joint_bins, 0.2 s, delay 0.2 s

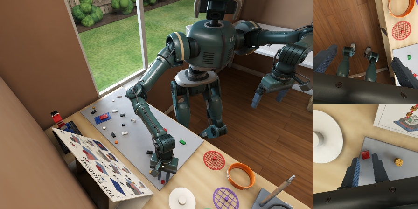R joints 48 55 -50 75 59 -79 45, 532 -448 40, 17 -11 -98, -51 -86 0, 26. L joints 109 14 -93 80 -72 95 -114, 475 21 310, 0 0 -100, 0 -100 0, 110. Torso joints 369. Base. Camera 851 -540 797, -71 18 -68, 28 96 -4

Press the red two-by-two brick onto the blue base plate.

137 120 127 110 134 118 116 60 128 128 128 127 128 128 128 255 128 128 128 128
